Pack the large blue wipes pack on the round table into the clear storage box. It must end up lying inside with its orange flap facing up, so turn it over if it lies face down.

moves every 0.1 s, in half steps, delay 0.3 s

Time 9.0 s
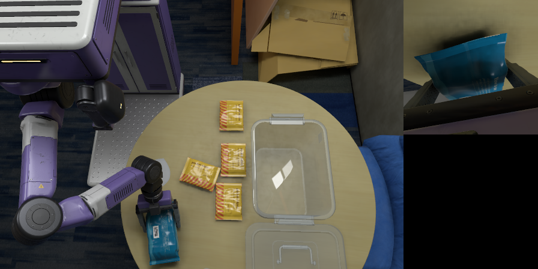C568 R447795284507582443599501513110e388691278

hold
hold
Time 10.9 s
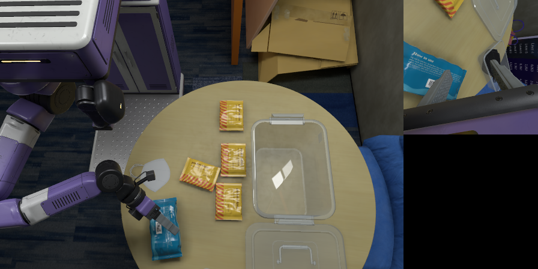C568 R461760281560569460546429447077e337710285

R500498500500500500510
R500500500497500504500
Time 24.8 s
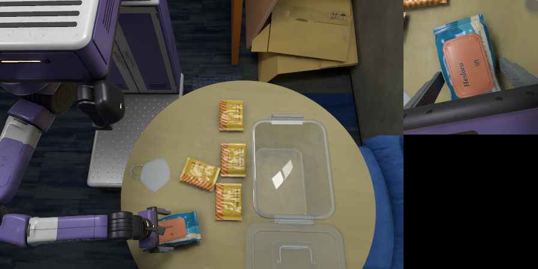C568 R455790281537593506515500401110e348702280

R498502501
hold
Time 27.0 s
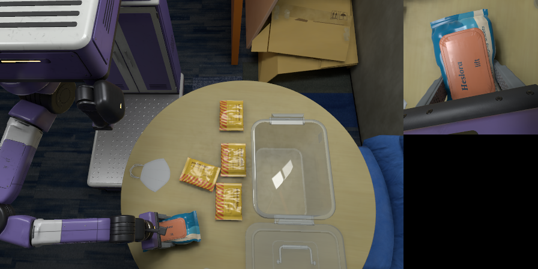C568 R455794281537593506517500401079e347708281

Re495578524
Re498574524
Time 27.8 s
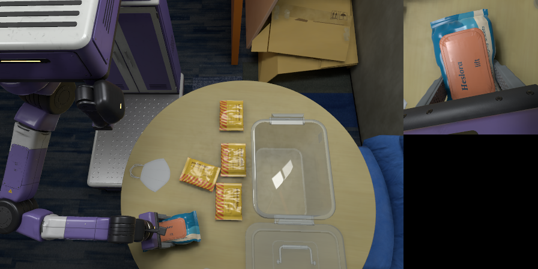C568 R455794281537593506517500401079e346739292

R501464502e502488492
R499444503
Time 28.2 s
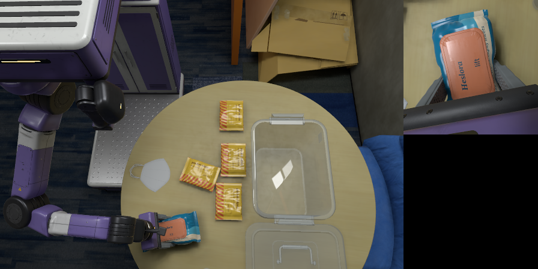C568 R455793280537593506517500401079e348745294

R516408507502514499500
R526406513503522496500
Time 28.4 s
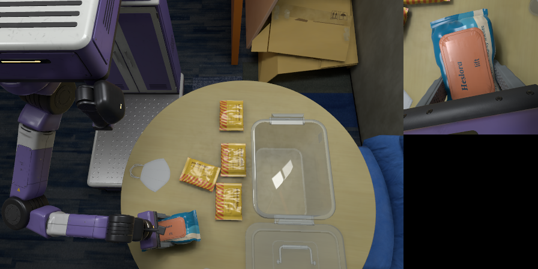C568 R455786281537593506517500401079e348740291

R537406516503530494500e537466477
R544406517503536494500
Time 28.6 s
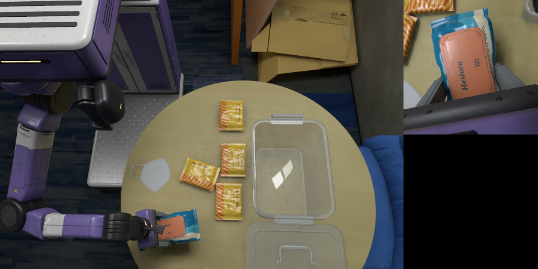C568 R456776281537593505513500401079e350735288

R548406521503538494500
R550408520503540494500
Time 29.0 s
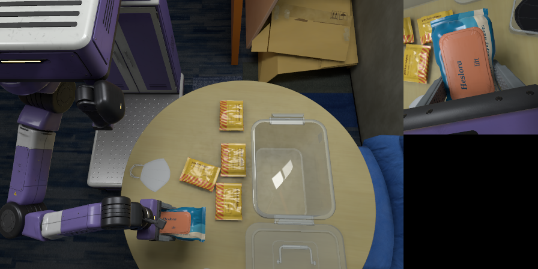C568 R464756284541591498489503401079e360726283

R572442531506542490500
R582454537507542487500e592478497
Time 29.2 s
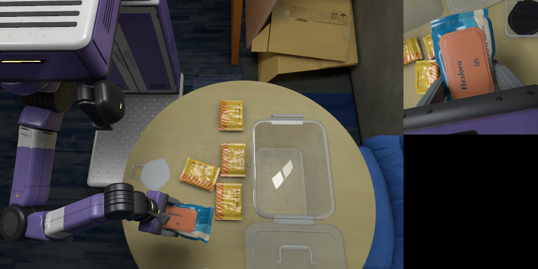C568 R470747286542590493474505403079e367720280

R589462540507542484500e597490505
R590466539506542483500e601486512
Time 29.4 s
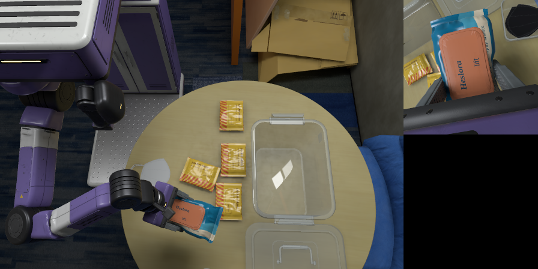C568 R477740289544589489460508409079e376716279

R590466539506542483500e601478517
R589470540507542484500
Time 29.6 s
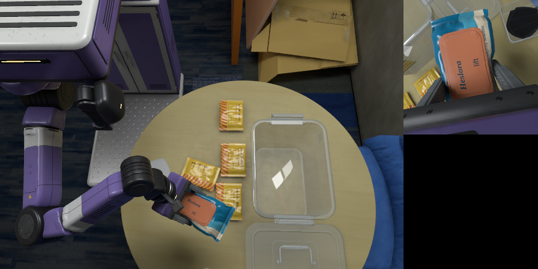C568 R487736293546587484447513416079e387715279

R590470542507542484500
R590470542505542484500
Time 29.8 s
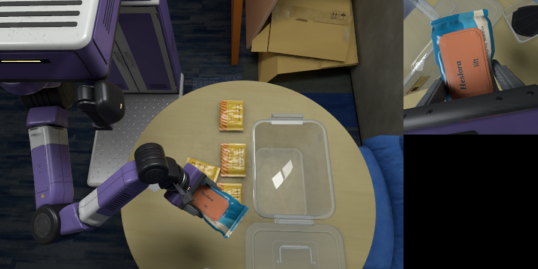C568 R497733297548585479435518426079e398713281

R590476542505538484500e589458537
R590482542506534483500e582460541
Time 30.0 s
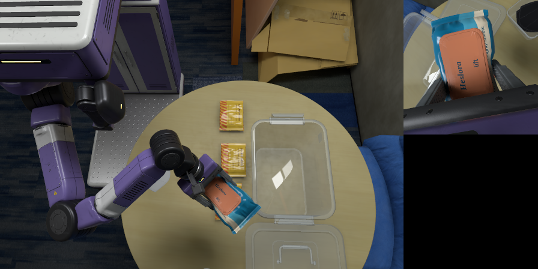C568 R507730302549583474425524438079e409710284

R590486542506532483500
R591494543505528484500
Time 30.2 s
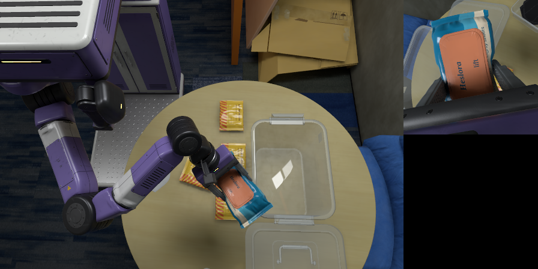C568 R517728306549581468418530451079e420706288

R591496543504526482500
R591496541505526481500e577514572
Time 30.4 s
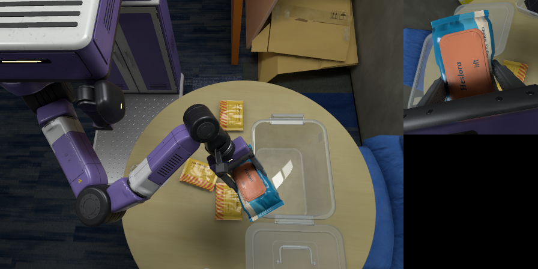C568 R525727309549580465415535460079e424704291

R586498539504524482500e573524578
R574500534503522485500e563522575
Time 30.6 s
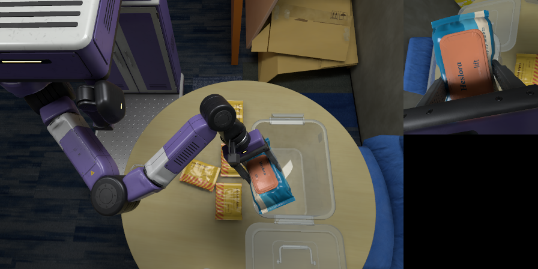C568 R538727315549578461413542473079e438702301

R554498527502516487500e543512556
R535496517501510493500
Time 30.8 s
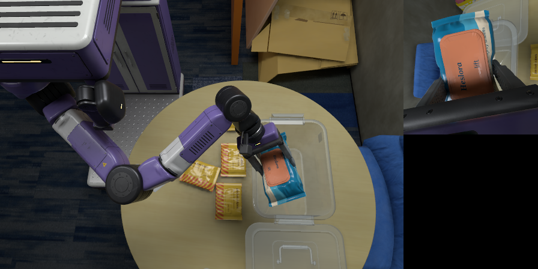C568 R548727319550576458414548483079e447705310

R518494508500506496500
hold
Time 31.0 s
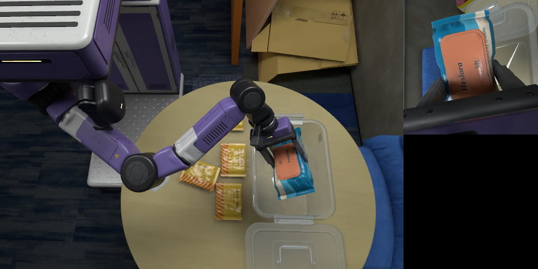C568 R556728323550574455415552491079e452706316

R498496501
hold
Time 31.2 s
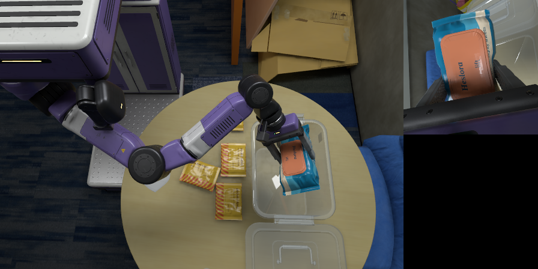C568 R559728324550573453416554493079e454706319

hold
hold
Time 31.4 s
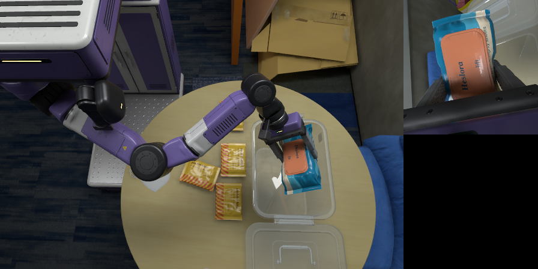C568 R560728324550573453416554494079e454706319

hold
R495494498
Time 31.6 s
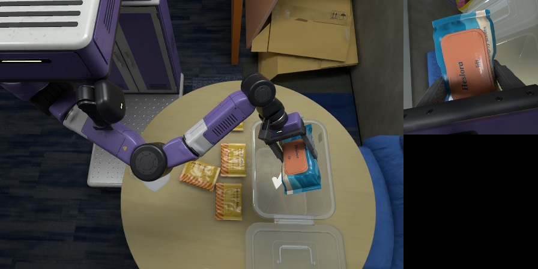C568 R560728325550573453416554494079e454706319

hold
hold
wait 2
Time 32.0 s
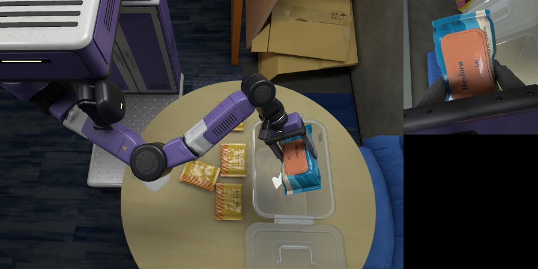C568 R559728324550573453416554494079e453706319

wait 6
R497506502500500504500
R495520503501500511500
R493544504505500520500
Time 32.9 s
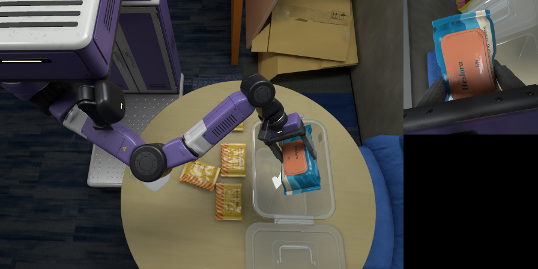C568 R559728324550573453416554494079e454706319

R491564505508500530500
R490582506510500538500
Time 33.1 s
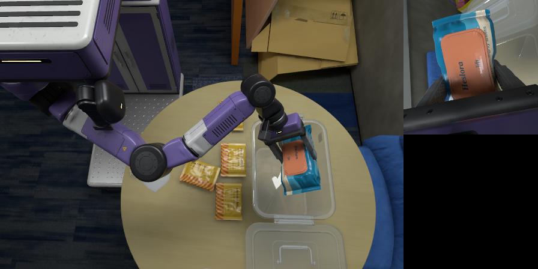C568 R559730324548574453415552494079e454706320

R490592506509500541500e532508565
R490596506507498537500e533514571
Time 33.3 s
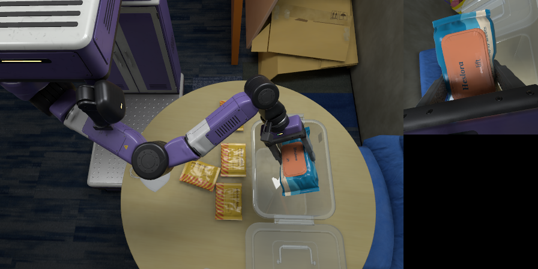C568 R559734324544578454412547495079e455706321

R491594505506498531500
R492592502504500519500
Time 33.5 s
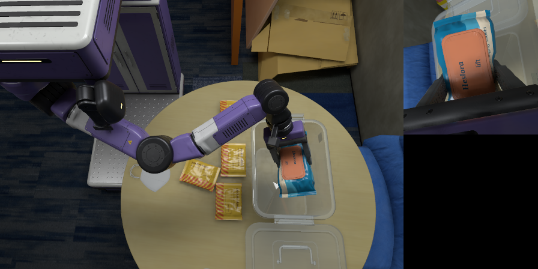C568 R558746325528586458405530497079e460707330

R495590503502500508500
R498588501
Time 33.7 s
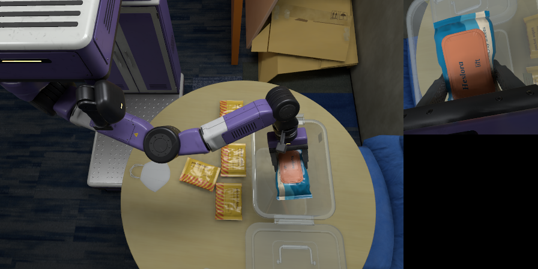C568 R557757325516591461401516497079e463708338

R498580501500500500500
R498564501
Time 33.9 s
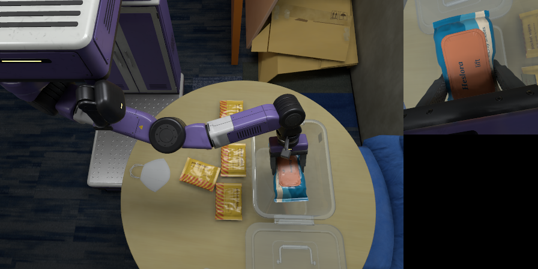C568 R556768325511592463401510497079e464711342

R498550501
R498536501
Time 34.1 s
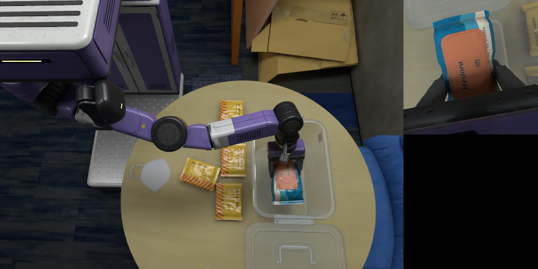C568 R556776325510592463401510497079e464713343

R499526503
R500512500
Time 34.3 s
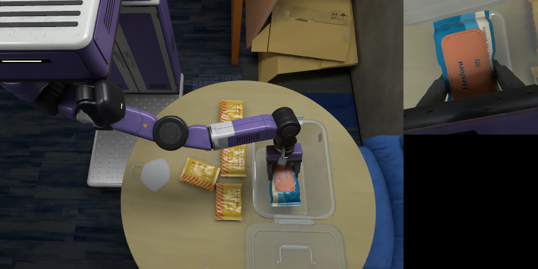C568 R556785325510592463401510497079e464718345

R498504501
R498498501
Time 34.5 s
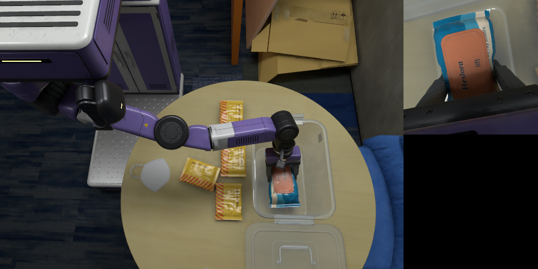C568 R556790325510592463401510497079e464719347

R498496501
hold
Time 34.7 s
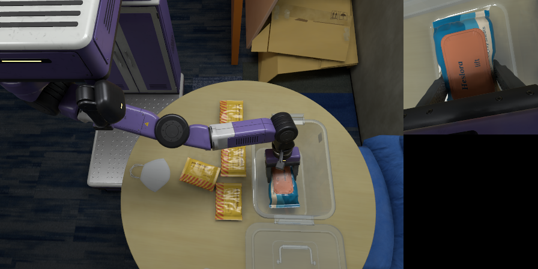C568 R556791325510592463401510497079e464719347

hold
hold
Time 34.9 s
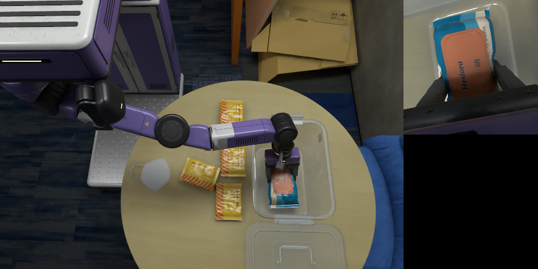C568 R556792325510592463401510497079e464719348

hold
R499494503
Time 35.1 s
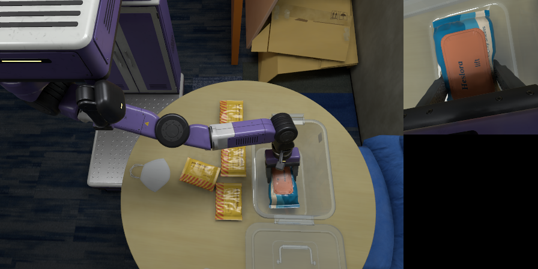C568 R556792325510592463401510497079e464719348

hold
R499492503
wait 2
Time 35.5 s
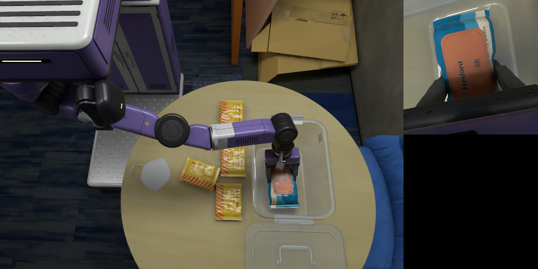C568 R556792325510592463401510497079e465719348

R498496501500500500531
hold
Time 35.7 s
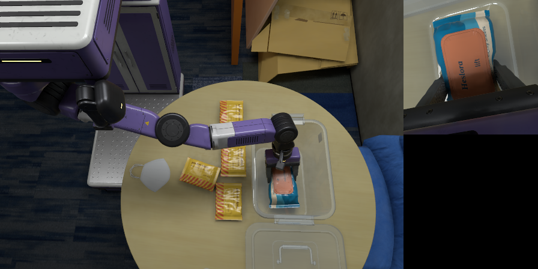C568 R556792325510592463401510497079e465719348

hold
hold
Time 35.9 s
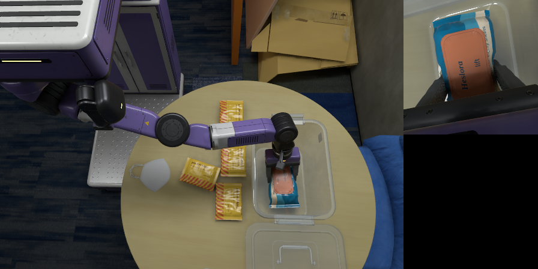C568 R557792326510592463401510497079e465719348

hold
R496492500
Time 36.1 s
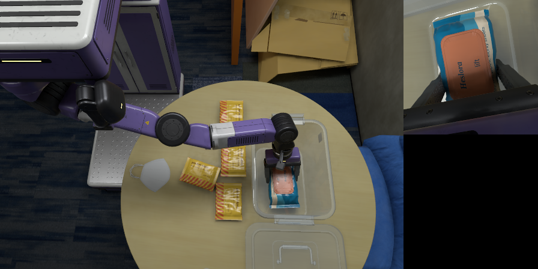C568 R557792326510592463401510497100e465719348

R497482502
R498464501
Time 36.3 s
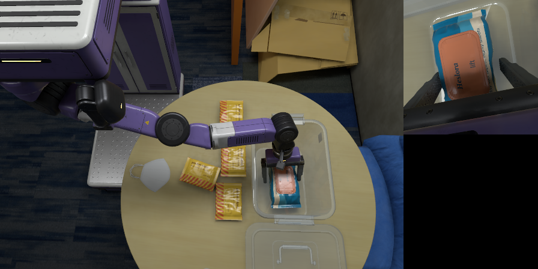C568 R557791326510592463401510497110e465719348

R498448501
R497428499
